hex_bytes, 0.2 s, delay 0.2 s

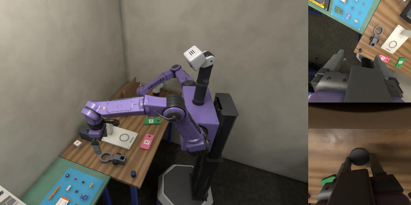R -95 1070 1196, -7 100 1, 16 0 99, 56. L -247 723 565, 0 100 0, 6 0 100, 94. Base. Camera 1084, 1 63 77, 100 -2 0

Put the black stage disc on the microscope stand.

83371B6CD80080080082B800800800800800800000800800800
